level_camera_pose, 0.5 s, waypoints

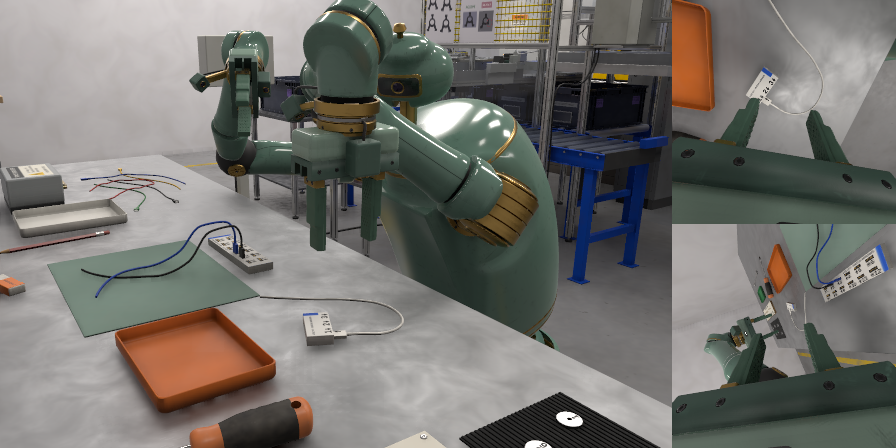R -150 113 993, 9 46 -88, -6 89 45, 47. L 9 209 659, -2 100 4, 86 -1 52, 57. Camera 322, 0 29 96, 100 0 0
R462528498509546412494589545047 L502552415498600504586499552057

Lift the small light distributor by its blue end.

R462528498509543410495590543047 L495566413499600506599500513057
